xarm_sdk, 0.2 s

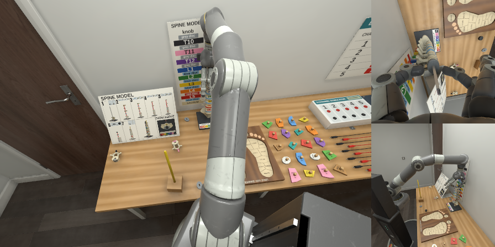R 337 -601 303, -3 11 -99, -39 92 11, 39, tips 0 -32 157, 30 113 166, 0 31 160, -30 112 166. Base. Camera 67 71 858, 35 -53 -77, -88 -47 -8
arm.set_servo_cartesian([337.4, -601.5, 302.9, 173.7, 0.8, -157.3])
arm.set_gripper_position(218)
arm.move_thumb(0.0, -31.7, 157.3)
arm.move_index(30.3, 112.9, 166.4)
arm.move_middle(0.0, 30.7, 160.5)
arm.move_ring(-30.3, 112.4, 166.1)
base.move(0.0, 0.0, 0.0)

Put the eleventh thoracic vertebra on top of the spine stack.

arm.set_servo_cartesian([337.4, -601.7, 309.7, 173.8, 0.8, -157.3])
arm.set_gripper_position(255)
arm.move_thumb(0.0, -36.7, 158.3)
arm.move_index(30.3, 123.9, 157.4)
arm.move_middle(0.0, 34.7, 160.5)
arm.move_ring(-30.3, 122.4, 159.1)
